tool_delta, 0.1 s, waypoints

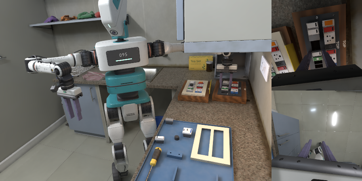R -367 491 878, 0 100 0, -87 0 49, 46. L 596 607 1324, 0 100 0, 90 0 -44, 49. Base. Camera 666, -4 39 92, 99 11 0

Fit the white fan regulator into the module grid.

R500500500500499501500 L492498453 B500500500
